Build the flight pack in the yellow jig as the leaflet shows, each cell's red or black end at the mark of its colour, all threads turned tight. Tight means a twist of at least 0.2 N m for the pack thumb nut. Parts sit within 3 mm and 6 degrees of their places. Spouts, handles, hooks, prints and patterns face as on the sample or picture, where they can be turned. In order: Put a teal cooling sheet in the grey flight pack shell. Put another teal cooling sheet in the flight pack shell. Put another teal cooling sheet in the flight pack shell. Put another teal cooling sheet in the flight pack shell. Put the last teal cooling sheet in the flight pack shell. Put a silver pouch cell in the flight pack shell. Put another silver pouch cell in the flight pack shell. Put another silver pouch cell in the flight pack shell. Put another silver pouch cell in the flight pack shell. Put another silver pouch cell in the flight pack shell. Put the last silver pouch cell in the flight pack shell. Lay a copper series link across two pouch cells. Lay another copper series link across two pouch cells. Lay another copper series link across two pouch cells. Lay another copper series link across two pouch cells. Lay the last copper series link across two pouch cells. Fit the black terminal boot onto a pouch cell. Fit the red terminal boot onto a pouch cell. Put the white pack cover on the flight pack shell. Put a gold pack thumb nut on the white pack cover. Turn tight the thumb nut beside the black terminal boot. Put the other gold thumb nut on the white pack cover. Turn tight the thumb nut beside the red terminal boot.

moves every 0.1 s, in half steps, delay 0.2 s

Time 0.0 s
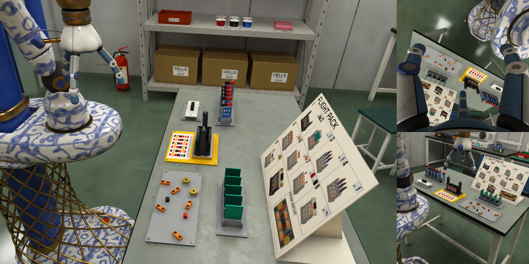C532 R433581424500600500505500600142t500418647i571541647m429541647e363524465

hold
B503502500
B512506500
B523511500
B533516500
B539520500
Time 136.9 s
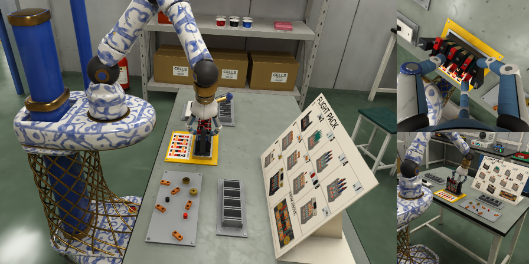C532 R509641478503593536493536407063t500456646i529522645m470523644e468534507

Ri502503501m499503501
Ri504501501m496498501
Ri507498502m493495501
Ri507497501m493495501
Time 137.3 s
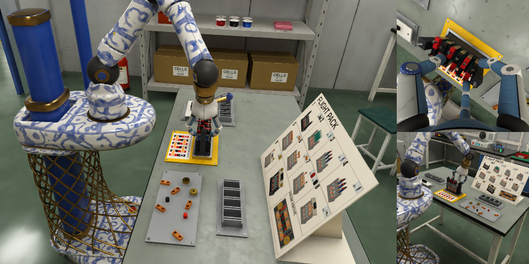C532 R509640477503593536493536407067t500456646i530525645m470528645e468534506

Ri505497501m495497501
hold
hold
R500478500i501500500m499500500
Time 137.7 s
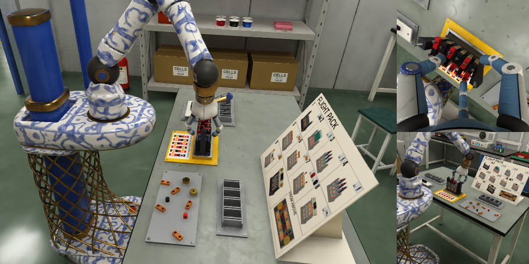C532 R509640477503593536493536407072t500456646i538523646m462523647e468534506

R499456497500502500500t500503500i498498500m502498500
R494436484497518501500t500508500i493496500m507495500
R486430467494540501500t500512500i490494500m510494500e447468508
R476452446491566503500t500512500i490494500m511494500e451474509
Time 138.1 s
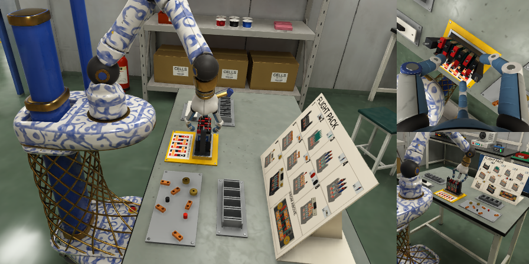C532 R509634477503593535492536407071t500457646i538522647m462522647e465532507

R468484431487584506500t500512500i490494500m511494500e467484510
R467510426486592510500t500511500i490494500m510494500
R467524426488594511500t500507498i490495497m510494497
R468536424490594512500t500501500i499499500m502499500
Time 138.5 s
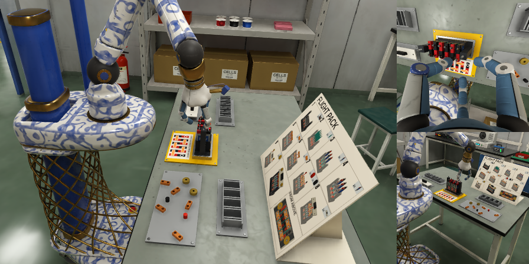C532 R505627466515596526453530417047t500469646i528516647m473516647e456527508

R467542423492594516500t500501500i499500500m502499500
R468548424493594517500t500510497i488493495m512493495
R469554423496592517500t500501501i499500501m501500501
R469560423499594516500t500505498i493496497m507496497
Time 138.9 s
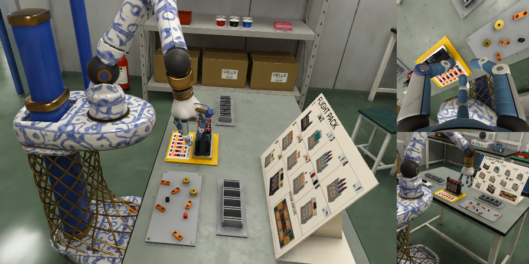C532 R497634448516599506405517472032t500476646i522512646m480512646e462530510

R469564423501592517500t500495502i505503503m494504503e591586467
R471568428503586514500e582590455
R474570438504578512500e565584445
R481558456503554507500e541560453
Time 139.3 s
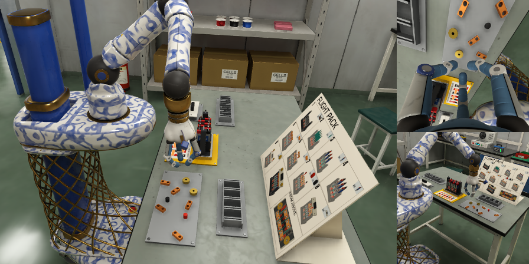C532 R491647432505600499407505537023t500479645i517510645m484509645e481545506

R490542475501530503500
R494522491499512502500
hold
R500500500500500500500
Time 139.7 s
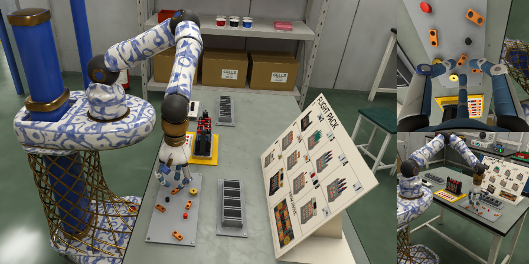C532 R488658424500600501426499567030t500477646i520511647m480512647e491559496

hold
hold
R500504500
R500512500
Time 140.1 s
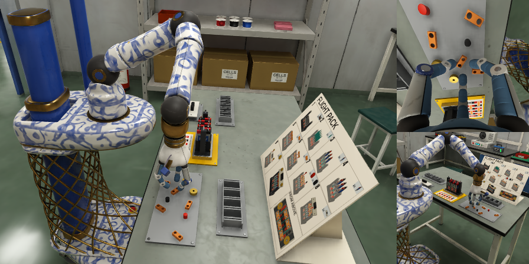C532 R488658424500600501426499567030t500477646i520511647m480512647e491560495

R498520499
R498524499
R500520500
R502514501
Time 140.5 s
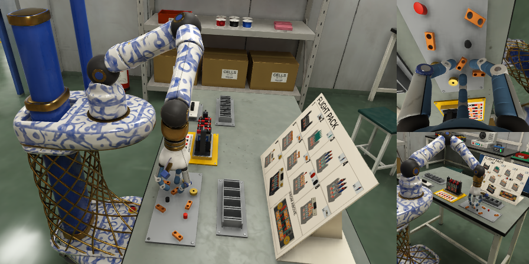C532 R488661423500600501426499567030t500477646i520511647m480512647e492561495

hold
R500504500
Rt500502500i498499500m502498500
Rt500505500i496498500m504497500
hold
Rt500504500i496498500m504498500
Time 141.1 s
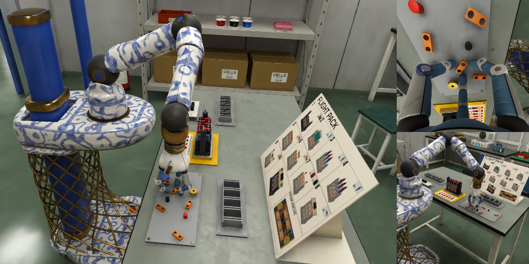C532 R488663424500600501426499567030t500477646i520511646m480512647e492562494

Rt500504500i496498500m504498500
Rt500504500i496498500m504498500
Rt500499500i496497500m504498500
Rt500501499i499498499m502499499
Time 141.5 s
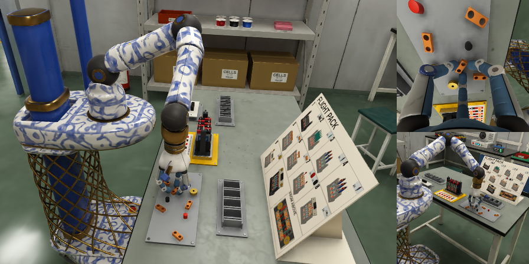C532 R488663424500600501426499567020t500482646i516509646m485509647e492562494

Rt500503498i497498498m504497498
R500500500i498498498m502498498
R500492500t500504499
R500480500t500505499
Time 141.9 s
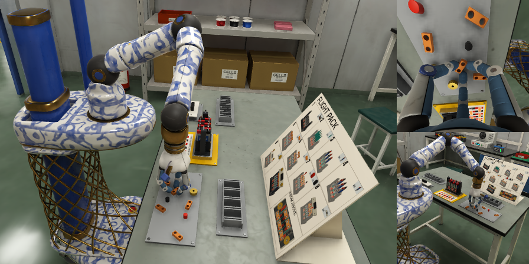C532 R488663424500600501426500567016t500482646i513508646m487508646e492562494

R500470500
R500478500
hold
Rt500503498m501497499
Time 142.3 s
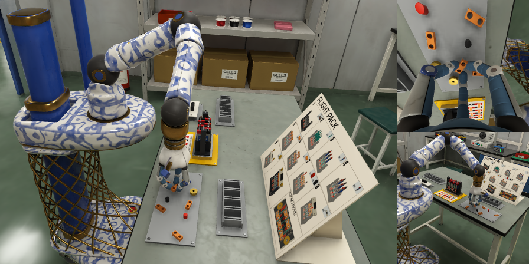C532 R488659424500600501426499567015t500483647i513508646m487508646e491560495

hold
R499496502
R501482506500498500500t500504499i500497500
R505464515500494500500
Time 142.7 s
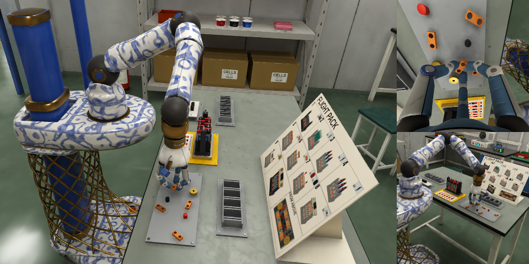C532 R488659424500600501426499567016t500482646i512508646m487508646e491559495

R510446535498490499500
R515434558498484499500i497498499m503498499e473458571
R519434577500480500500
R524440587500478500500
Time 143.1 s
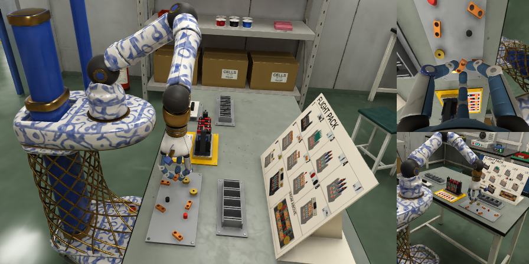C532 R489652427500600500423500564016t500482647i513508646m487508646e488555500

R525446593500476500500
R525452597500474500500
R525458597501474498500
R525462600501472498500e442478577
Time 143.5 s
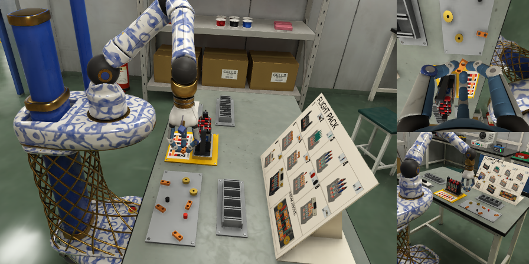C532 R493638447501600499413501549015t500483647i512508646m488508646e479545519

R527466601503472499500e444486575
R529472602502472501500
R526478603500472500500
R526486603501472498500
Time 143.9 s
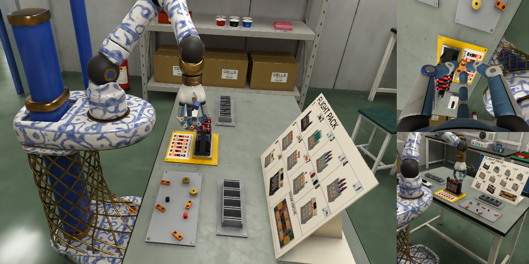C532 R499631468502600499405502531014t500483647i512508646m488508646e467540535

R525502597501474498500
R522516584503478499500
R515526558503486499500
R507528529503492499500
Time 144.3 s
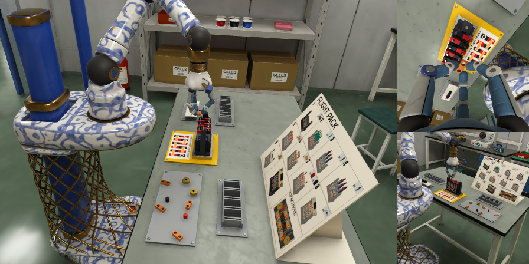C532 R504629489503600499401503512014t500483647i512508646m488508646e455540548

R502520508
hold
hold
hold
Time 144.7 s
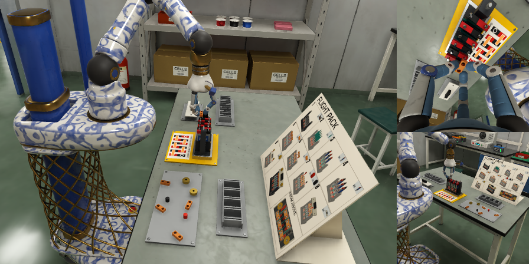C532 R505634495503600501400503507014t500483647i512508646m488508646e453541551

R500502500499500497500
R500506500498500496500
R498510499
R500512500
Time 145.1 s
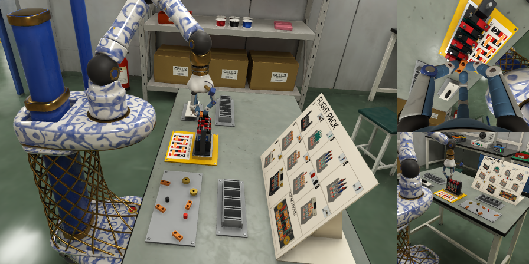C532 R505634495504600501400504507014t500483647i512508646m488508646e453541551

R501514498
R500514500t500503499i499498499m501498499
R500510500t500501500i500499500m500499500
Rt500499500i501500500m499500500
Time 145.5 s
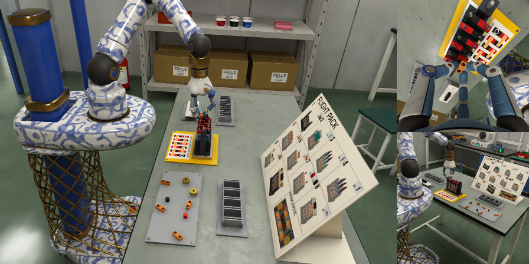C532 R505637495505600500400505507014t500483647i511508646m489508645e454541551

R500502500t500498500i502501500m498501500
Ri503501500m497501500
Rt500498499i503501500m497501500
Rt500498500
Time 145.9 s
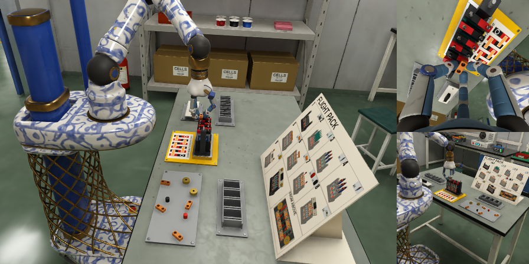C532 R505638495505600500400505506016t500481647i512509646m488509645e454542551

Rt500499500
Ri502501500m498501500
Ri502501501m498501501
Ri502500501m498500501
Ri502500501m498500501
hold
R500498500
R504484498501500506500
R508470498501500510500t500503500i498498500m502499500
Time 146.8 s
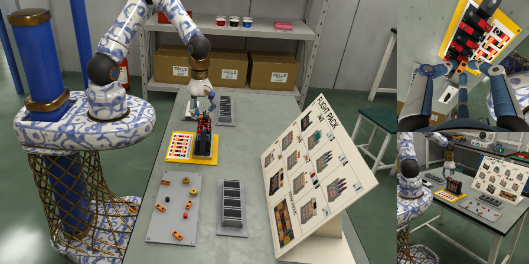C532 R505638495505600500400505507024t500479647i517510647m483510646e454542551

R508476498t500505500i496497500m504498500
R503490499t500505500i495497500
Rt500505500i495497500m504497500
Rt500505500i495497500m504497500
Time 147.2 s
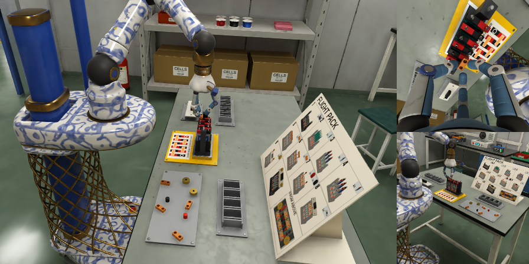C532 R506634495500600500400500507020t500482647i516509647m484509646e455542551

R500502500t500505500i495497500m504497500
R500504500t500505500i495497500m504498500
R500508500t500505500i495497500m504498500
R500510500t500505500i495497500m504498500
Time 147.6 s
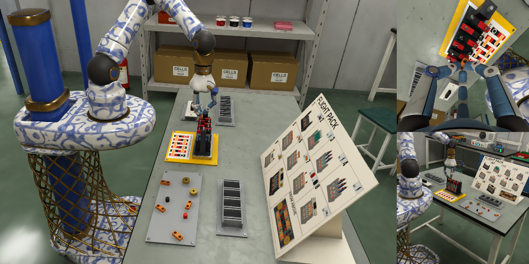C532 R506634494500600500400500507008t500488647i510506647m489506647e455542551

R501514498t500505500m504497500
R501518498m505497500
R500516500t500505497i495496497m505497497
R500518500i494496497m506497497
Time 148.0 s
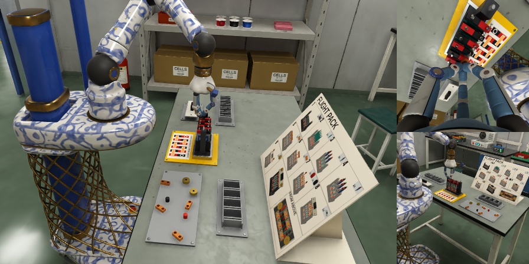C532 R506635494500600500400500507000t500492648i505504647m492505647e456542550

hold
hold
Ri495498498
R503512499t500505498m505498498
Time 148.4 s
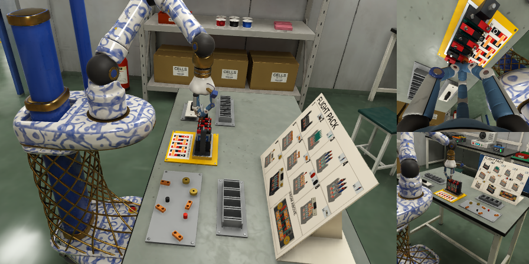C532 R506636494501600500400501507000t500492647i505503647m492504647e457542550

R503504499t500504498
R501494498i496498498
R500486500t500500498i500500498m501499498
R500482500t500494499i506504499m496502499
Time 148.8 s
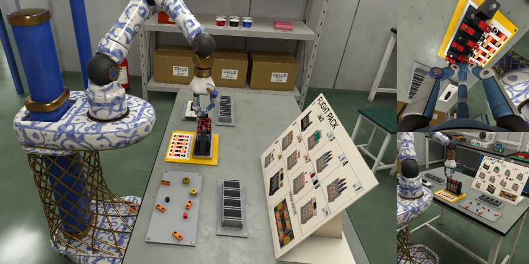C532 R506636494500600500400500507000t500492647i505503647m492504647e456543550

R500484500t500490500i510506500m492505500
R500490500i509506501
R500494500
Rt500498500i503502500
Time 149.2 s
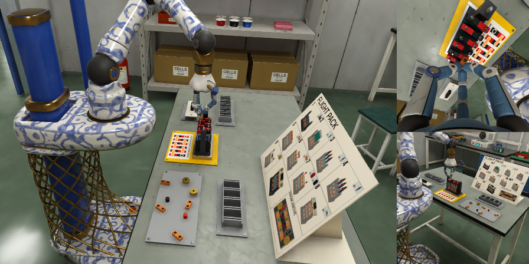C532 R506633494500600500400500507007t500487646i509506646m490505646e455542550

hold
hold
R493490486500492500500t500497500i503501500m498502500
R486480467500480500500t500495500i505502500m495503500
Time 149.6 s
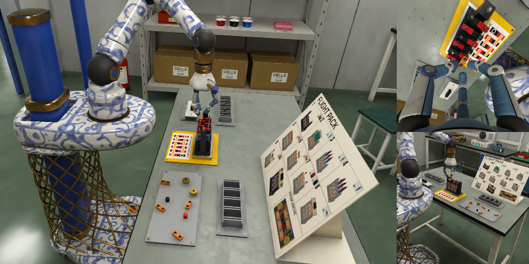C532 R506632494500600500400500507020t500482647i515510647m484509647e455541550

R474486438500462500500
R463500414500446500500i503501500m497502500
R458512401500436500500
R455520397499434502500
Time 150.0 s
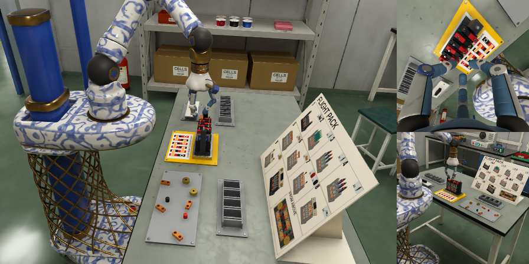C532 R502630485500600500401500487029t500477647i519511647m481511647e454537545

R454526398499436502500
R456532399499436502500
R456538399498436499500
R458542401498436499500
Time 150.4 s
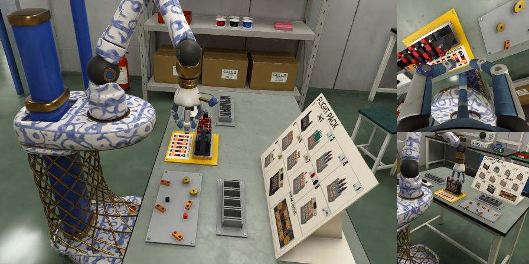C532 R493635464500600501418501443030t500477647i520511647m480512647e457530525

R458548403500438500500e537516414
R460554407499442502500
R463562418498448499500
R468564431498456499500
